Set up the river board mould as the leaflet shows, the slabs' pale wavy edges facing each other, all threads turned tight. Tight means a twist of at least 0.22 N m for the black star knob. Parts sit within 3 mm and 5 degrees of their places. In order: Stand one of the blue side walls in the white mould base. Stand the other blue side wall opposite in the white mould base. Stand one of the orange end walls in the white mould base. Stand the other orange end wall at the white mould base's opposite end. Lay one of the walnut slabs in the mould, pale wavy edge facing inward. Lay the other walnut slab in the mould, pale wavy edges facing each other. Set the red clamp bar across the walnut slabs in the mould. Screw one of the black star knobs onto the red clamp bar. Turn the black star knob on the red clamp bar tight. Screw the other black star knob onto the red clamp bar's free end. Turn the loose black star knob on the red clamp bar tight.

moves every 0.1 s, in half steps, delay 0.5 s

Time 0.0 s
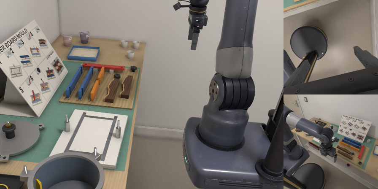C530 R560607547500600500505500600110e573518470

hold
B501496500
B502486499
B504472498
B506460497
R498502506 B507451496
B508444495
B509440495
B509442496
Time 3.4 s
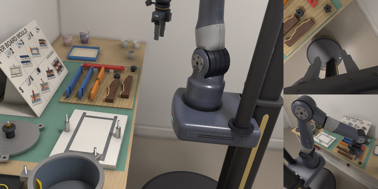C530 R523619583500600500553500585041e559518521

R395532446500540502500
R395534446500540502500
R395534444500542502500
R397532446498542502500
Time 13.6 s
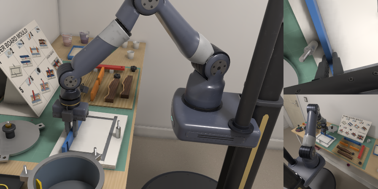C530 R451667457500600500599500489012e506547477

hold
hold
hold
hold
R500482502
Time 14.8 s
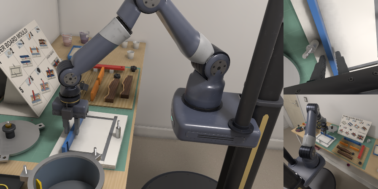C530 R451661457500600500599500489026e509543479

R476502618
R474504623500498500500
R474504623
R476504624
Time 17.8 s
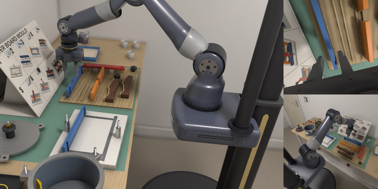C530 R432657547500600500600500492036e500554525

R502514500
hold
hold
R502498500500500500465
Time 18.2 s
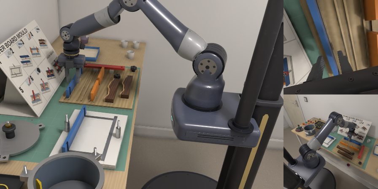C530 R432666551500600500600500492036e498560528

R502498500
hold
hold
hold
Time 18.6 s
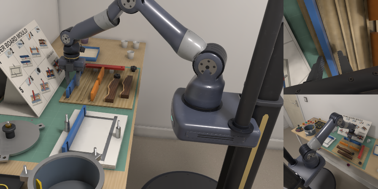C530 R432668551500600500600500492036e497561528

hold
hold
hold
R502484500
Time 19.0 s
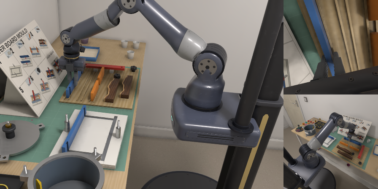C530 R432668551500600500600500492012e497561528

R502466500
R502438500
R502416500500498500500
R504404496500494500500
R507408489500488500500
R516432477500474500500
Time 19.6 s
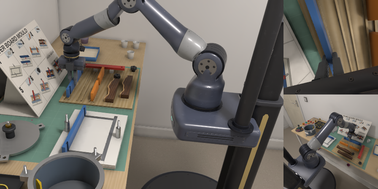C530 R432665551500600500600500492012e498559528

R525462464500460500500
R532484453500446500500
R539492443500436500500
R541496440500434500500
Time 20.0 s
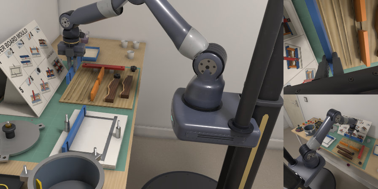C530 R433646550500600500600500497012e504549525

R541498440500434500500
R541498440500434500500
R541498440500432500500
R539498443500434500500
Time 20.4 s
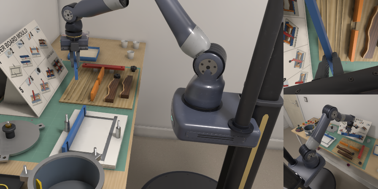C530 R440641540500600500593500536012e510541520

R541498442500434500500
R541496440500434500500
R541496440500432500500
R541498440500432500500
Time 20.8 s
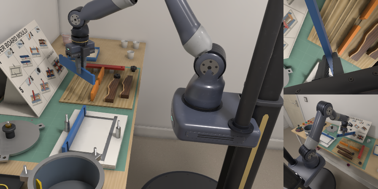C530 R449641527500600500563500577012e516534513

R541498440500432500500
R541498440500432500500
R539498441498434500500
R539498443498434500500
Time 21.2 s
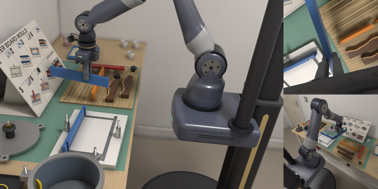C530 R457641513500600500517500599012e522529507

R541498442500432500500
R541498440500432500500
R541498440500434500500
R541498440500434500500
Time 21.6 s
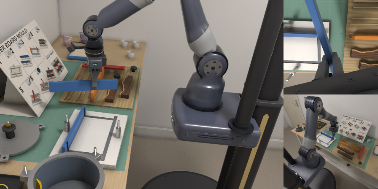C530 R466641500500600500466500594012e528526501

R539498443500434500500
R536504447498438500500
R534514453498444500500
R523534466500460500500
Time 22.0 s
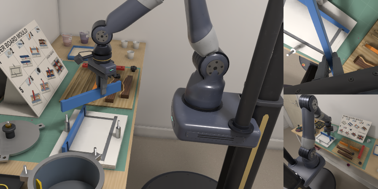C530 R475641487500600501423499564012e534523496

R516558479500476500500
R507574491498488498500
R504576500
R500558502
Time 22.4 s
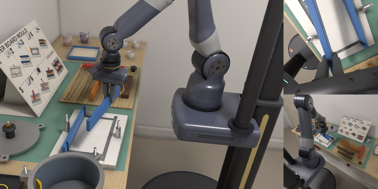C530 R483642475499600500402499522012e538522491

R500534500
R502516502
R502504502
hold
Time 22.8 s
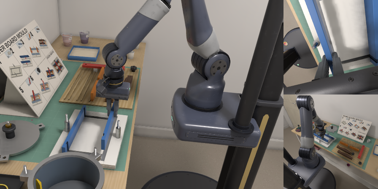C530 R485658472500600500400500510012e527528487

hold
hold
hold
R500498502
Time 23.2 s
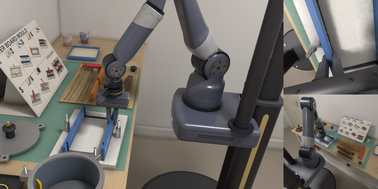C530 R485663472500600500401500510012e523530485

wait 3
R502502504
R500506504
R500506504
R500506504
R500508504
R500508502500500502500
R502506502
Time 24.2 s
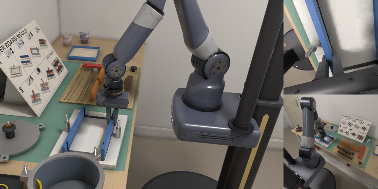C530 R485663472500600500401500510012e522531485

R502508502
R502508502498500500500
R502506500
hold
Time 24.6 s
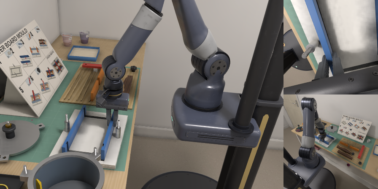C530 R485665473500600500401500510012e521532485

R502498502
R502498500
hold
hold
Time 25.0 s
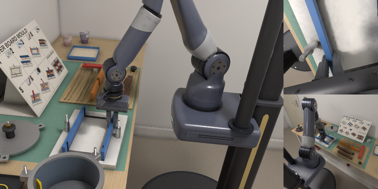C530 R485667473499600500401499510012e520533485

hold
hold
R500500502500500500514
hold
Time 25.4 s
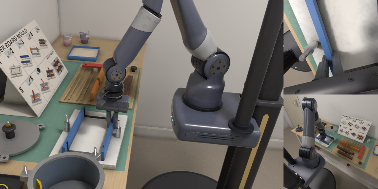C530 R485667473499600500401499511012e520533485

hold
R502498500
hold
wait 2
R500486502
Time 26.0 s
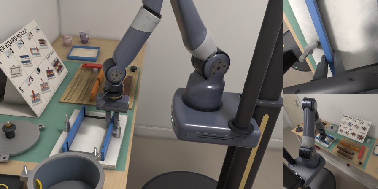C530 R485667473500600500401500511025e520533485

R500468502
R502442502
R500422504
R497418518
R493430539500500500510
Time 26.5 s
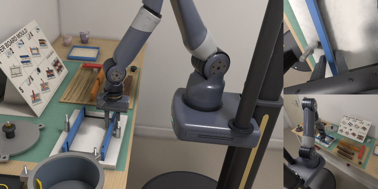C530 R485667473500600500401500511026e521532485

R486458571
R480486598
R475500614
R476504618502498500500
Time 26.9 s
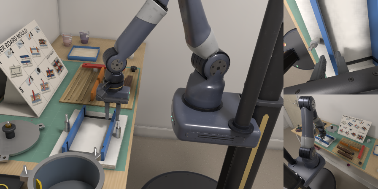C530 R485653474499600500401499511026e532524489

R478504618
R478504618
R478504620500498500500
R476504620
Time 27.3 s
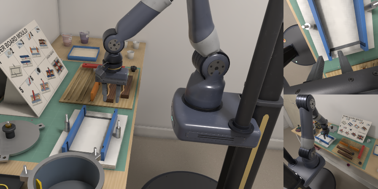C530 R481645490499600499401499511036e535523499

R476504618
R476504620
R476504618
R476504618502498500500
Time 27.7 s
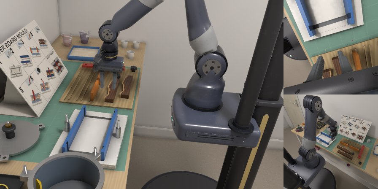C530 R476646516500600499400500510036e530525510

R477508616
R477514614
R478518604502500500500
R483520588
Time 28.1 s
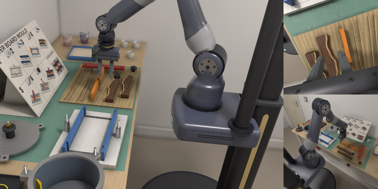C530 R470647543500600499400500509036e525530522

R489518559
R493512535
R497504514
R500500504
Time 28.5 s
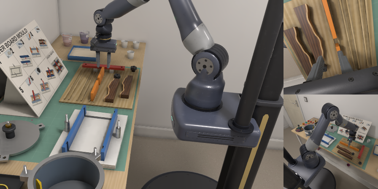C530 R465649568500600499400500508036e519539535

hold
hold
hold
hold
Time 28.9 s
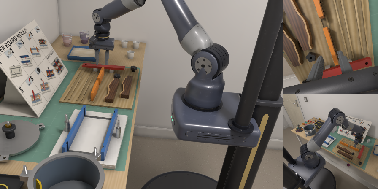C530 R462653580500600499400500508036e517544541

R502498498
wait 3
R500514494
R499530490
R497546488
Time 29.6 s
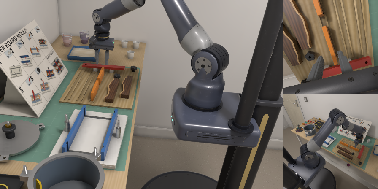C530 R462653580500600500400500508036e517544541

R499552490
R502548494
R502536498
R502518498
hold
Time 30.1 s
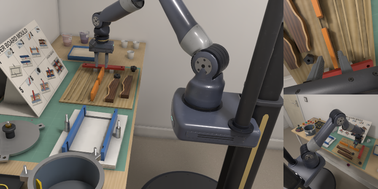C530 R461659578500600500400500508036e515547541

R500498500
R500498500500498500465
hold
R502498500
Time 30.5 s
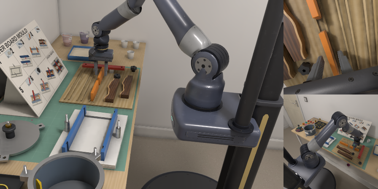C530 R461667578500600500400500508036e512551543

hold
hold
hold
hold
hold
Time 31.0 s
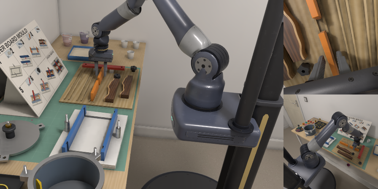C530 R461667578500600500400500507021e512551543

R502486500
R502466500
R502436500
R502414498500502500500
R501402488500504500500
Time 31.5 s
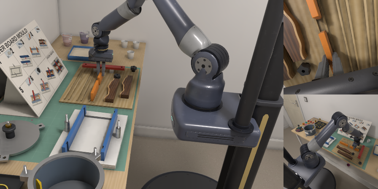C530 R461667578500600500400500507011e512551543

R502408472500508500500
R503436440500520500500
R503468409500530500500
R503488389500536500500
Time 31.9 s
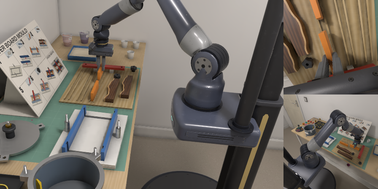C530 R461655578500600500400500508011e516544540

R504496379498540500500
R504498379498540500500
R504498375498540500500
R504498375500542500500
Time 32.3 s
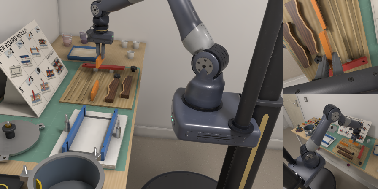C530 R462641565500600500402500522011e522535530

R504498377500542500500
R504500375498542500500
R504500375498542500500
R504498377498540500500
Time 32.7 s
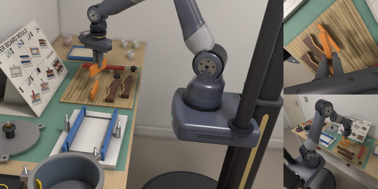C530 R462640538500600500413500550011e525529517

R504498375498542500500
R504498379498542500500
R504500377498542500500
R504500377498540500500
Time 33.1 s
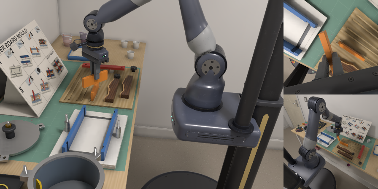C530 R463640511500600500434500575011e526527505

R504498377500540500500
R502498377500542500500
R502500379498542500500
R503506385498538502500
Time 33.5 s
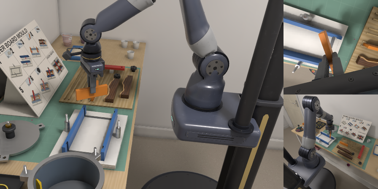C530 R464640483500600500460500592011e527527494

R504516397498534502500
R502538428498526500500
R501556460498516500500
R501552486
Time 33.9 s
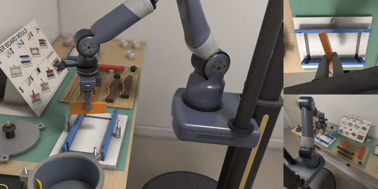C530 R465640456500600501491499600011e525530482

R500538498
R500518502
hold
hold
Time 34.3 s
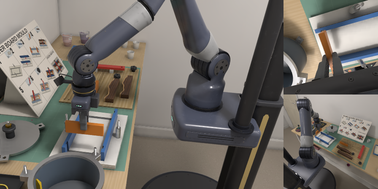C530 R465648439500600501510500599011e521536472

hold
hold
R502498504
R500498506
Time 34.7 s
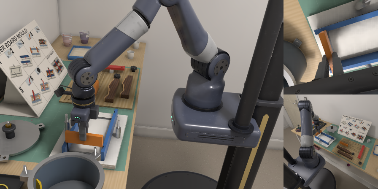C530 R465654438499600500511500599011e519538470

hold
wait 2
R502500502
R504504500
R504506500
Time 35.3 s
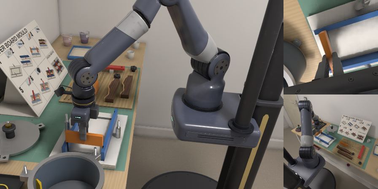C530 R465654439499600500511500599011e519538471

R502508500
R502508502
R502510502
R502510502
R502510502
R502508502
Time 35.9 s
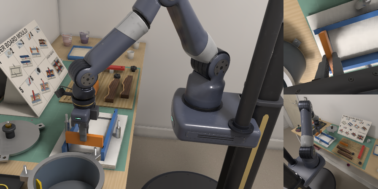C530 R465655438499600500511500599011e518539470

R500508502
R500508502
R500508502
R502508502
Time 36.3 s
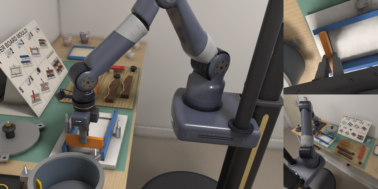C530 R465657438499600500511500599011e517540469

R502510502
R502510502
R502508502
R502508502
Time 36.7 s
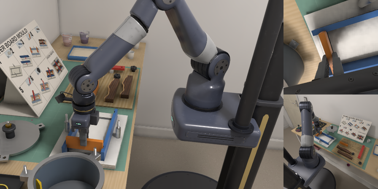C530 R465660438499600500511500599011e516541469

R502508502
R500508502
R500508502
R502510502
